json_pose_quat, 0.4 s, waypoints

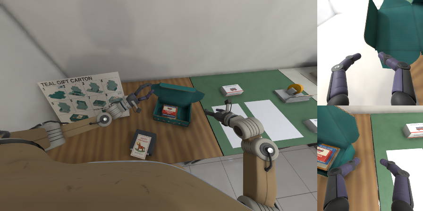R 478 -204 139, 71 22 -67, 27 -96 -2, 49, tips 0 -34 146, 0 32 146. L 485 164 219, 71 -67 22, 19 -12 -98, 42, tips 0 28 146, 0 -30 146. Base. Head 14 55. Camera 86 19 657, 55 14 -82, 24 -97 0
{"right": {"position": [0.478, -0.204, 0.139], "rotation": [0.064, -0.905, -0.123, -0.402], "gripper": 0.049, "thumb": [0.000, -0.034, 0.146], "index": [0.000, 0.032, 0.146]}, "left": {"position": [0.485, 0.164, 0.219], "rotation": [0.323, -0.235, 0.580, -0.710], "gripper": 0.042, "thumb": [0.000, 0.028, 0.146], "index": [0.000, -0.030, 0.146]}, "base": [0.000, 0.000, 0.000], "head": [0.245, 0.959]}

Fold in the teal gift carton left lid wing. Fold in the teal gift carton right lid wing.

{"right": {"position": [0.484, -0.187, 0.149], "rotation": [0.067, -0.906, -0.117, -0.401], "thumb": [0.000, -0.033, 0.145], "index": [0.000, 0.033, 0.146]}, "left": {"position": [0.488, 0.169, 0.205], "rotation": [0.217, -0.481, 0.484, -0.698], "gripper": 0.044, "thumb": [0.000, 0.031, 0.146], "index": [0.000, -0.031, 0.146]}}
